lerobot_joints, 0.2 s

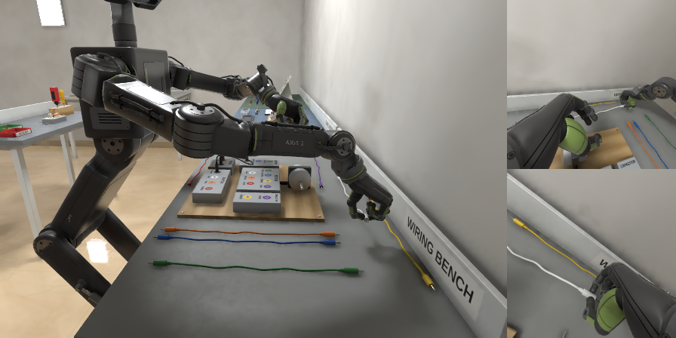R joints 72 31 -77 50 65 -49 24, 690 -262 36, -4 6 -100, 100 1 -4, 0, tips 18 34 106, 19 55 108, 6 44 66, -10 40 59, -21 40 53. L joints 72 40 -75 114 44 -51 98, 516 -2 206, 6 -70 -71, -100 -4 -5, 23, tips 15 -28 124, 23 -66 125, 6 -65 125, -10 -41 66, -22 -39 60. Torso joints 418. Base. Camera 459 -950 407, -6 94 -33, 100 7 0
{"right_j1.pos": 71.7, "right_j2.pos": 30.6, "right_j3.pos": -77.3, "right_j4.pos": 50.3, "right_j5.pos": 65.4, "right_j6.pos": -48.5, "right_j7.pos": 23.7, "right_grip.pos": 0, "right_thumb_x.pos": 17.8, "right_thumb_y.pos": 34.1, "right_thumb_z.pos": 106.3, "right_index_x.pos": 18.6, "right_index_y.pos": 55.4, "right_index_z.pos": 107.9, "right_middle_x.pos": 6.4, "right_middle_y.pos": 43.6, "right_middle_z.pos": 66.4, "right_ring_x.pos": -9.7, "right_ring_y.pos": 39.8, "right_ring_z.pos": 58.7, "right_little_x.pos": -21.3, "right_little_y.pos": 39.8, "right_little_z.pos": 53.1, "left_j1.pos": 72.4, "left_j2.pos": 40.2, "left_j3.pos": -75.1, "left_j4.pos": 113.9, "left_j5.pos": 44.3, "left_j6.pos": -50.7, "left_j7.pos": 98.1, "left_grip.pos": 23, "left_thumb_x.pos": 14.7, "left_thumb_y.pos": -27.9, "left_thumb_z.pos": 124.0, "left_index_x.pos": 23.4, "left_index_y.pos": -65.6, "left_index_z.pos": 125.0, "left_middle_x.pos": 5.8, "left_middle_y.pos": -65.4, "left_middle_z.pos": 124.7, "left_ring_x.pos": -9.9, "left_ring_y.pos": -40.6, "left_ring_z.pos": 66.4, "left_little_x.pos": -21.6, "left_little_y.pos": -39.0, "left_little_z.pos": 60.1, "t1.pos": 417.9, "forward.pos": 0.0, "left.pos": 0.0, "turn_left.pos": 0.0}

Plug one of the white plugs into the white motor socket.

{"right_j1.pos": 73.1, "right_j2.pos": 33.6, "right_j3.pos": -74.2, "right_j4.pos": 57.3, "right_j5.pos": 71.7, "right_j6.pos": -55.9, "right_j7.pos": 23.6, "right_grip.pos": 0, "right_thumb_x.pos": 18.6, "right_thumb_y.pos": 43.3, "right_thumb_z.pos": 101.2, "right_index_x.pos": 20.9, "right_index_y.pos": 46.3, "right_index_z.pos": 102.0, "right_middle_x.pos": 6.4, "right_middle_y.pos": 43.6, "right_middle_z.pos": 64.4, "right_ring_x.pos": -9.7, "right_ring_y.pos": 40.8, "right_ring_z.pos": 57.7, "right_little_x.pos": -21.2, "right_little_y.pos": 40.5, "right_little_z.pos": 52.0, "left_j1.pos": 72.8, "left_j2.pos": 38.0, "left_j3.pos": -74.9, "left_j4.pos": 113.0, "left_j5.pos": 43.7, "left_j6.pos": -52.0, "left_j7.pos": 98.8, "left_grip.pos": 24, "left_thumb_x.pos": 14.6, "left_thumb_y.pos": -27.9, "left_thumb_z.pos": 124.0, "left_index_x.pos": 23.4, "left_index_y.pos": -65.7, "left_index_z.pos": 125.0, "left_middle_x.pos": 5.8, "left_middle_y.pos": -65.6, "left_middle_z.pos": 124.8, "left_ring_x.pos": -10.0, "left_ring_y.pos": -40.6, "left_ring_z.pos": 66.5, "left_little_x.pos": -21.4, "left_little_y.pos": -39.0, "left_little_z.pos": 60.2, "t1.pos": 417.9, "forward.pos": 0.0, "left.pos": 0.0, "turn_left.pos": 0.0}
